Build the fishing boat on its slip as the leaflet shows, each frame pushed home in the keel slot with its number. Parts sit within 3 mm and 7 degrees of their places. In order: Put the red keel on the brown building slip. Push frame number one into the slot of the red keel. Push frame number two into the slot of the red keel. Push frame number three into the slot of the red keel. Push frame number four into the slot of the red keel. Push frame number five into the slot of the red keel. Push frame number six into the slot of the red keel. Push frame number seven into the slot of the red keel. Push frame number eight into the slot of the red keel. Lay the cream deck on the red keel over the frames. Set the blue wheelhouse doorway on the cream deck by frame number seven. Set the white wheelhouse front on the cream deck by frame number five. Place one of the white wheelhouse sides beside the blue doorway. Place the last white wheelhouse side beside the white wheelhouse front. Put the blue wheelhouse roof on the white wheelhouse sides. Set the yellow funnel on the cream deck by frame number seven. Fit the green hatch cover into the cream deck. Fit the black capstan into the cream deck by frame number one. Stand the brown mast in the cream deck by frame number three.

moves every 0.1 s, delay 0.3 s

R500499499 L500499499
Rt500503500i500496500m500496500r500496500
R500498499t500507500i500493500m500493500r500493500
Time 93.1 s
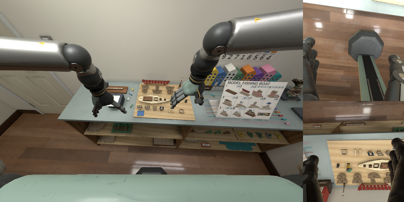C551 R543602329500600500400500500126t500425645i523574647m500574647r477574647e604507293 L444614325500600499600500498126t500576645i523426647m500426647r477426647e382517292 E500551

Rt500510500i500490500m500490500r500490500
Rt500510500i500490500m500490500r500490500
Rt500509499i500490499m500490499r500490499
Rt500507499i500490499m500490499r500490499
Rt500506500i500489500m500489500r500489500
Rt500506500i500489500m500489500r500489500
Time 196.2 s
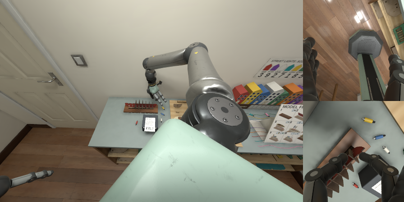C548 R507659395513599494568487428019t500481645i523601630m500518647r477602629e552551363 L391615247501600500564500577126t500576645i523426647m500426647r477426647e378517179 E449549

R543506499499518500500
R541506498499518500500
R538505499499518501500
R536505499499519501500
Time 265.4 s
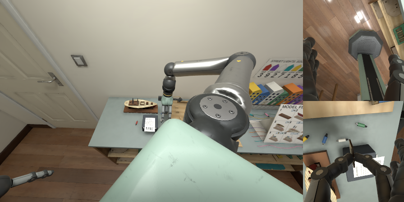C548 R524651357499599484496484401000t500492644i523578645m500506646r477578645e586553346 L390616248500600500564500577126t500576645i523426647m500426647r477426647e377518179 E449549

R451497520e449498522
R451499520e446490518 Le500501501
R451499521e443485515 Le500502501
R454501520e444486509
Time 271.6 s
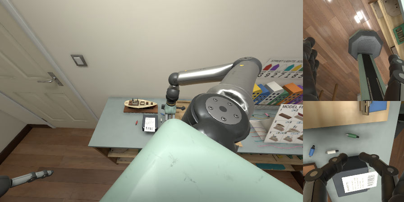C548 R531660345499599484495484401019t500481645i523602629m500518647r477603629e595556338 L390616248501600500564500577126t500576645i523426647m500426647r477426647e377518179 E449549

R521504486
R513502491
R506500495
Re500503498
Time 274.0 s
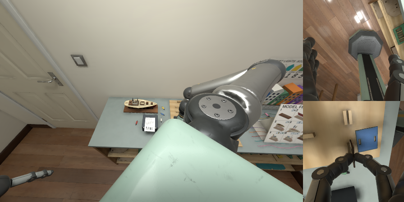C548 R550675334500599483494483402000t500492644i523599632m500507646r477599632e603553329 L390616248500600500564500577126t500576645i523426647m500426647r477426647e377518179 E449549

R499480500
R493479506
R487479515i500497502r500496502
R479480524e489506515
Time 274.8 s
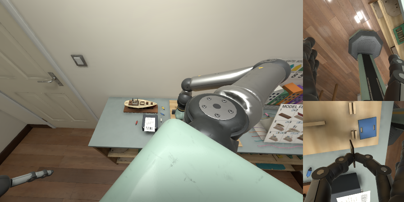C548 R544662340499599484494484402000t500493644i523588641m500507646r477586641e603553329 L390616248500600500564500577126t500576645i523426647m500426647r477426647e377518180 E449549

R465486538r500496502
R464488538
R464489537
R462490537
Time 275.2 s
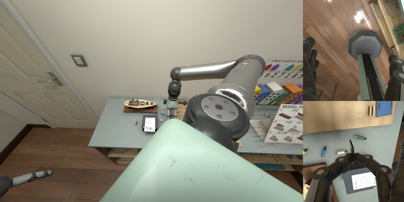C548 R531655356500599483495483402000t500493644i523587641m500507646r477581644e592554341 L390616248500600500564500577126t500576645i523426647m500426647r477426647e377518179 E449549

R463492536
R461493535e453498523
R459494533501499500500e449493521
R457495532e444489518 Le500499502
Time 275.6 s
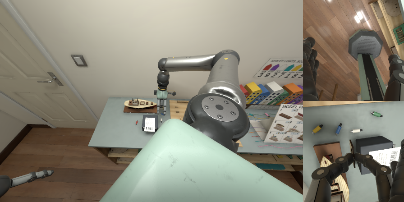C548 R515651373500599483495483402000t500493644i523587641m500507646r477579645e576554353 L390616248500600500564500577126t500576645i523426647m500426647r477426647e377518179 E449549

R457496530e442488514
R456497527 Le500503501
R458499522
R460501515
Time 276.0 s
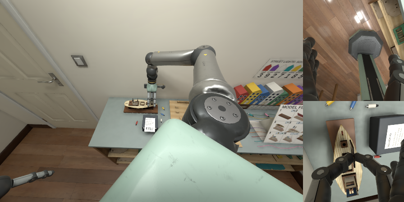C548 R497650388500599483496483402000t500493644i523587641m500507646r477579645e554552362 L390616248500600500564500577126t500576645i523426647m500426647r477426647e377518179 E449549

R462501509
R467504502
R472505496e467503497
R481505492
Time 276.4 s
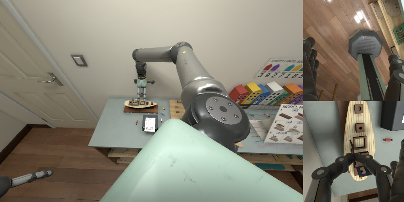C548 R478649399500599483496483402000t500493644i523587641m500507646r477579645e531551365 L391616247500600500564500577126t500576645i523426647m500426647r477426647e378518178 E449549

R489503492
R496501494
hold
hold
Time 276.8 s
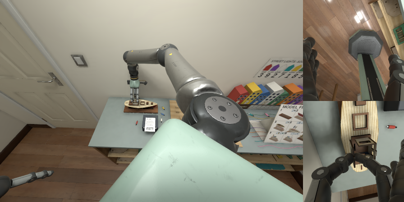C548 R466652398500599483496483401000t500493644i523587641m500507646r477579645e518553364 L391616247500600500564500577126t500576645i523426647m500426647r477426647e378518179 E449549

hold
R502501496
R503502494500499500500
R502503495
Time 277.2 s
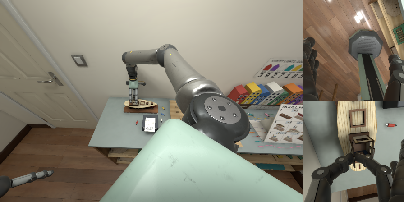C548 R465652397500599484496484401000t500493644i523587641m500507646r477579645e518553364 L391616247500600500564500577126t500576645i523426647m500426647r477426647e378518179 E449549

R499503497
R499504498
R499503499
hold
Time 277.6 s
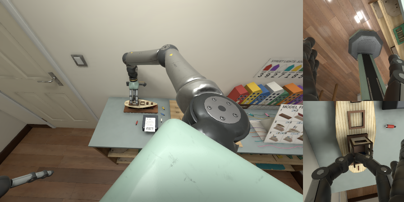C548 R465653396500599483497483401000t500493644i523587641m500507646r477579645e519553364 L391616247501600500564500577126t500576645i523426647m500426647r477426647e378518179 E449549

hold
hold
R501499498
hold
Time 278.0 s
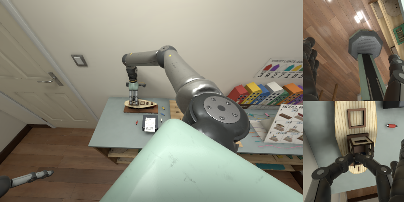C548 R464655396500599483497483401000t500493644i523587641m500507646r477579645e518554364 L391616247501600500564500577126t500576645i523426647m500426647r477426647e378518179 E449549

hold
hold
R501502499
R502505499t500515492m500474485r500499500
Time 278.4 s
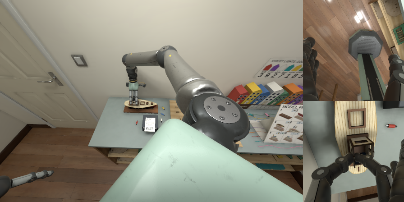C548 R464655396500599483497483401000t500493644i523587641m500507646r477579645e518554364 L391616247500600500564500577126t500576645i523426647m500426647r477426647e378518179 E449549

Rt500505498m500491496r500499500
Rt500499500m500500501r500501500
Rm500501500r500501500
Rt500499500
Rm500500499
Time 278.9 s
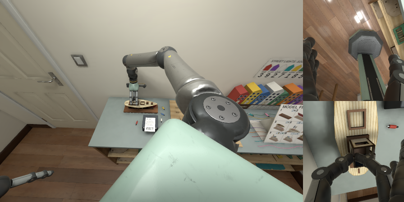C548 R465656396500599483497483401000t500492644i523587641m500507646r477577645e518555364 L391616247500600500564500577126t500576645i523426647m500426647r477426647e378518179 E449549

Rt500497500m500502499
Rt500494500i500505496m500505499r500508496
Rt500493500i500508494m500506500r500514492
Rt500495500i500512491m500504500r500514492
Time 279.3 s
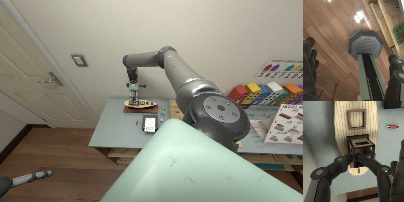C548 R465656396500599483497483401001t500491644i523587641m500509647r477579645e518555364 L391616247500600500564500577126t500576645i523426647m500426647r477426647e378518179 E449549

Rt500498500i500511492r500512492
Ri500508493r500509493
hold
R500498498i500502498r500504497
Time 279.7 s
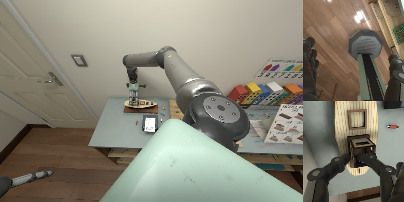C548 R465656396500599483497483401010t500485644i523592638m500514646r477588640e518555364 L391616247500600500564500577126t500576645i523426647m500426647r477426647e378518179 E449549

R500495498i500504496r500504497
R501490499i500504496
R501484499r500504496
R501479498i500504496
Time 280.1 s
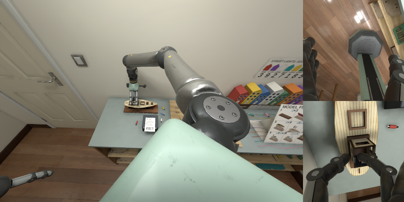C548 R465656396500599483497483401012t500484645i523599633m500515646r477597634e518555364 L391616247500600500564500577126t500576645i523426647m500426647r477426647e378518179 E449549

R500480498i500504496e498486500
R501487498r500504496e496487499
R500494498r500504496
Ri500504496
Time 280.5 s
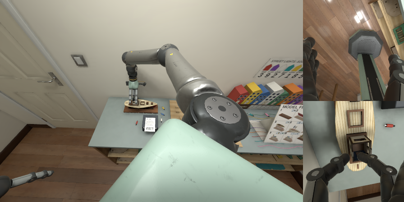C548 R465650396500599484497484401012t500484645i523598633m500515646r477599632e520552364 L391616247500600500564500577126t500576645i523426647m500426647r477426647e378518178 E449549

hold
hold
R501499499i500504496
hold
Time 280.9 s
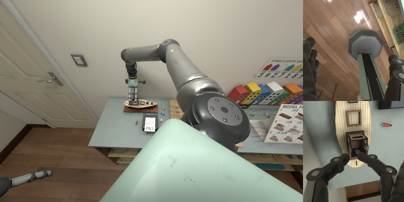C548 R465647396500599484497484401012t500484645i523598633m500515646r477599632e520548364 L391615247500600500564500577126t500576645i523426647m500426647r477426647e378518179 E449549

hold
Rt500495502m500505502
Rt500482505i500504496m500521505
Rt500458505i500503498m500539504
Rt500449500m500546500
Rt500456496i500504496m500541496
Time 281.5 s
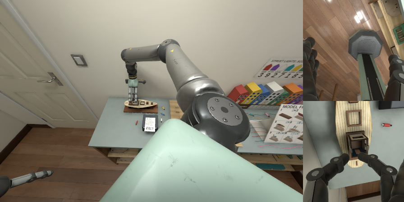C548 R465647396500599483497483401017t500482645i523598633m500517647r477599632e519548364 L391615247500600500564500577126t500576645i523426647m500426647r477426647e378518178 E449549

Ri500503497m500525495
hold
Rt500493497
Rt500498498m500501499r500504497
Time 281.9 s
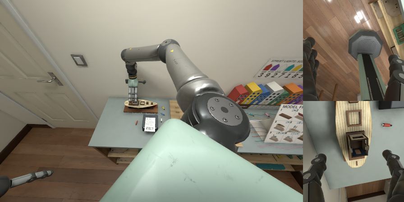C548 R465647396500599483497483401106t500438649i523600631m500562650r477599632e519548364 L391615247500600500564500577126t500576645i523426647m500426647r477426647e378518178 E449549

R504499496501502500500t500502499m500496500
R509499491501505500500t500506500m500493500
R516499485500508499500t500509500m500490500
R523499480501511499500t500510500m500490500
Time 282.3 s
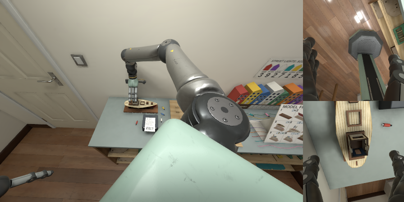C548 R465647396500599483497483401126t500426645i523602629m500573647r477599632e519548364 L391615247500600500564500577126t500576645i523426647m500426647r477426647e378518178 E449549

R529499475501514499500t500509500m500490500
R534500470501516499500t500508500m500490500
R537501467501517499500t500506500m500489500
R540502465501518499500t500506500m500489500
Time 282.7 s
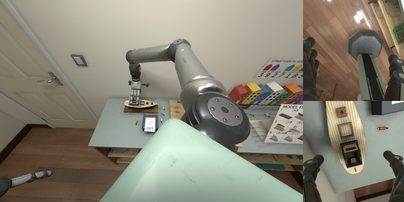C548 R473647389499599486483486403107t500436645i523602629m500561647r477603629e531548365 L391615247501600500564500577126t500576645i523426647m500426647r477426647e378518178 E449549

R541503465501519498500t500506499m500489497
R541504464501518498500t500507499m500489493
R541506464501518499500t500508499m500490489
R542507464501519499500t500509499m500495493
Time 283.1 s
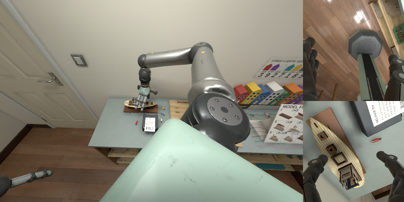C548 R489648375497599488457488410087t500443646i523602629m500548647r477603629e554551362 L391615247501600500564500577126t500576645i523426647m500426647r477426647e378518178 E449549

R541508465501519499500t500509496m500497496
R541511465501518498500t500509493
R541513465500518498500t500509490
R540514465501518499500t500504500i500499501m500494498r500499501e535504469
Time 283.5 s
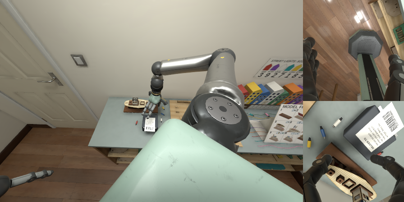C548 R507651360496600492433491426067t500452645i523602629m500537637r477603629e575554354 L390615248501600500564500577126t500576645i523426647m500426647r477426647e377518179 E449549

R540516466501518499500t500496504i500501500m500500499r500500499e534505467
R538518467501519499500t500500498m500501500r500500499e532502467
R538521468501519498500t500503497m500499500r500500499e526500469
R537524468501518498500t500501497m500502500e524498470
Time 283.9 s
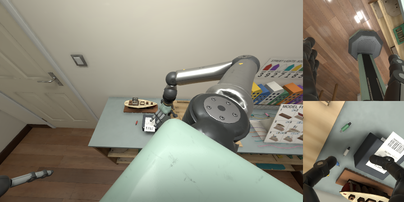C548 R524657346496600495415494447055t500461639i523602630m500533636r477602629e592555342 L390615248501600500564500577126t500576645i523426647m500426647r477426647e377518179 E449549

R533525471502517499500t500501497m500502501r500500501e517492476
R529525474502516499500t500501497m500502500r500501500e507485490
R526524478501515499500t500501497e499483503
R520522482501513499500e493488511
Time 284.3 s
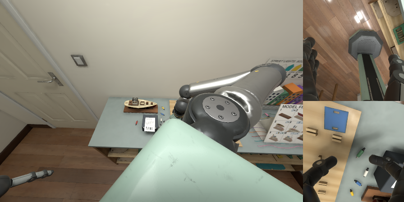C548 R540667332497600497404497473055t500461637i523601630m500535636r477602629e604556327 L390616248500600500564500577126t500576645i523426647m500426647r477426647e377518179 E449549

R514517487501510499500e492494511
R509511492501506500500e494496508
R504505496r500502498e496497505
R501501498
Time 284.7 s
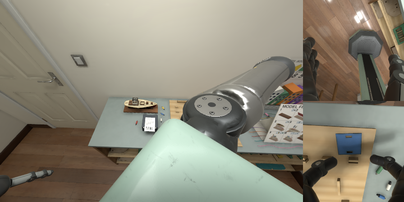C548 R550677324499600499400499494055t500463634i523601630m500536636r477601630e604550327 L390615248500600500564500577126t500576645i523426647m500426647r477426647e377518179 E449549

hold
R500499499500500500500
hold
hold
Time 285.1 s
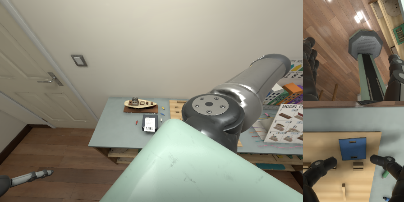C548 R552679322499600500400499498056t500462634i523601630m500536636r477601631e602548330 L390616248500600500564500577126t500576645i523426647m500426647r477426647e377518179 E449549

R500504499
R500511499e488505516
R500514499e483506522
R500515498e483507520
R500513499e486507516
R500509498e490506511
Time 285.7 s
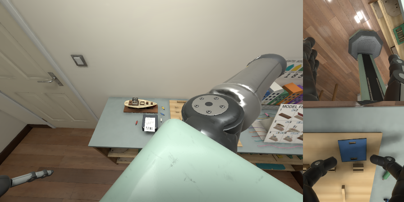C548 R552681323499600500400499498056t500462634i523601630m500536636r477601631e600549333 L390616248500600500564500577126t500576645i523426647m500426647r477426647e377518179 E449549

R500505498e494504505
Rt500501500m500499499r500502498e497503503
Rt500504496m500496495
R500502499500501501500t500505496m500495495
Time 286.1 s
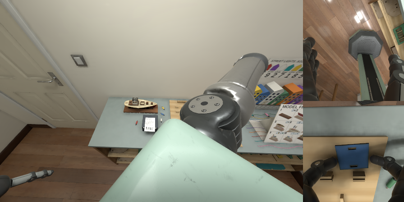C548 R552687322499600499400499498055t500463633i523601630m500536636r477601631e594552339 L390616248500600500564500577126t500576645i523426647m500426647r477426647e377518179 E449549

Rt500505497m500495497
R500499499m500496499
Rt500500501m500498500
Rt500499503i500501499m500496498r500502498
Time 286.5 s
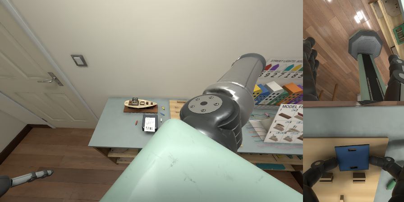C548 R551688322499600500400499499049t500465631i523601630m500532632r477600631e593552340 L390616248500600500564500577126t500576645i523426647m500426647r477426647e377518179 E449549

Rt500501503i500497502m500494498r500498501
Rt500502502i500495504r500496504
Rt500504499i500494505m500494499r500495504
Ri500496503r500496503
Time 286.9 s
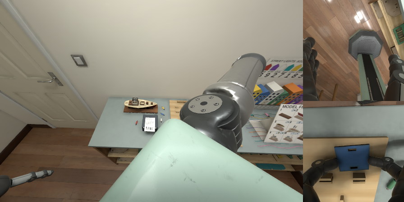C548 R551688322499600500400499499047t500466630i523601631m500531631r477600632e594552340 L390616248500600500564500577126t500576645i523426647m500426647r477426647e377518179 E449549

hold
Rm500494498r500496502
Ri500498501r500497502
R500499499i500497502r500497502
